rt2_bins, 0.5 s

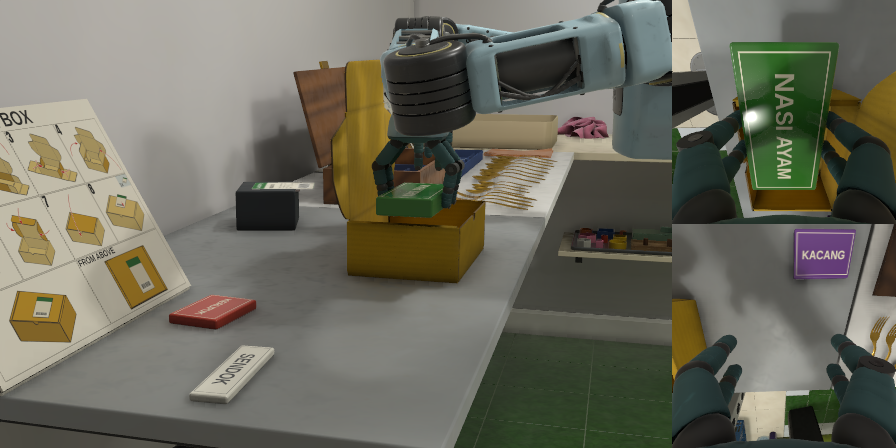R 442 -324 932, 1 -7 -100, 4 -100 7, 98, tips 19 -57 131, 19 57 131, -19 57 131, -19 -57 131. L 395 47 921, 0 1 -100, 100 -3 0, 75, tips 19 45 131, 19 -45 131, -19 -45 131, -19 46 131. Base. Camera 128 1350 1139, 28 -94 -19, -96 -29 -1

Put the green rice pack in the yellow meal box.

0 128 128 128 128 128 128 31 128 128 128 128 128 128 128 128 128 128 128 128 138 72 95 127 129 130 119 128 128 128 128 128 128 128 128 128 128 128 128 128 128 128
